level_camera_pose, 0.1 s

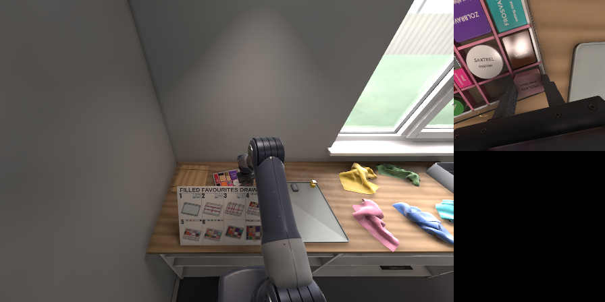R 132 771 590, 17 99 4, 95 -17 25, 43. Base. Camera 825, 0 64 77, 100 0 0
R533693397517599504595483525043 B500500500

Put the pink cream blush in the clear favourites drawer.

R533695397517599504595483525033
